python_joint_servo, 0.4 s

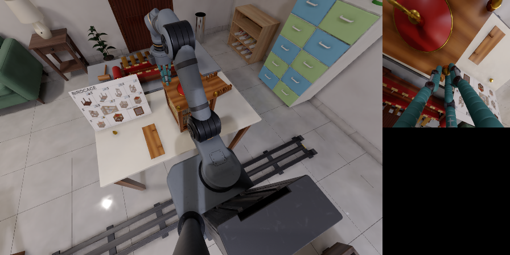R joints 3 -5 36 73 -24 85 -99, 644 13 313, 0 1 -100, -97 24 0, 24. Torso joints 777. Base. Camera 0 141 873, 45 -20 -87, -41 -91 0
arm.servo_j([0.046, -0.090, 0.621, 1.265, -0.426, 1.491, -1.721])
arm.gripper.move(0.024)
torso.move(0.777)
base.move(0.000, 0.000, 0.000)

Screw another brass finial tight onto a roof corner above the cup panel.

arm.servo_j([0.070, -0.163, 0.830, 0.858, -0.536, 1.757, -2.518])
arm.gripper.move(0.016)
